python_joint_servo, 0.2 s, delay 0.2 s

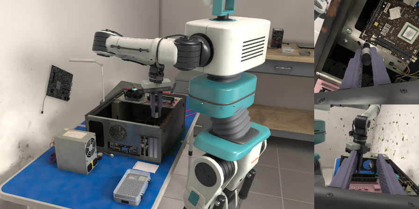R joints 72 57 -94 63 -2 96 -111, 448 -224 353, -23 97 1, 97 23 0, 42. L joints 92 22 -113 114 -97 68 -117, 348 58 152, -1 -1 -100, 50 86 -1, 17. Torso joints 394. Base. Camera -555 1032 739, 63 -68 -38, -73 -68 1
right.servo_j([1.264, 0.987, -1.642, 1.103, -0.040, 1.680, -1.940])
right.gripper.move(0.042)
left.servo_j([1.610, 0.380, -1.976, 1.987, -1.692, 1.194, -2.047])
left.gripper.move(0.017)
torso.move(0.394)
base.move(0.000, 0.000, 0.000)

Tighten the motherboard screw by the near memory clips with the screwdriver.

left.servo_j([1.620, 0.371, -1.986, 1.989, -1.691, 1.188, -2.412])
left.gripper.move(0.000)
